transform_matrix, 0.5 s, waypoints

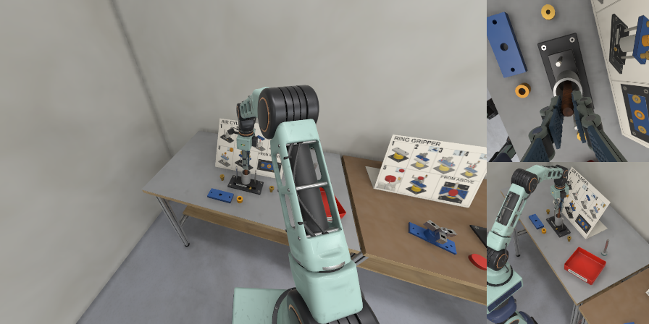R 608 146 163, 0 -1 -100, 97 -26 0, 15. Base. Camera 4 138 717, 75 3 -67, 4 -100 0
matrix: 0.256 0.967 -0.004 0.608 0.967 -0.256 -0.013 0.146 -0.014 0.000 -1.000 0.163; gripper: 0.015
base: 0.000 0.000 0.000

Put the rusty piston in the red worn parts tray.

matrix: 0.256 0.967 -0.003 0.608 0.967 -0.256 -0.013 0.145 -0.013 0.000 -1.000 0.205; gripper: 0.009
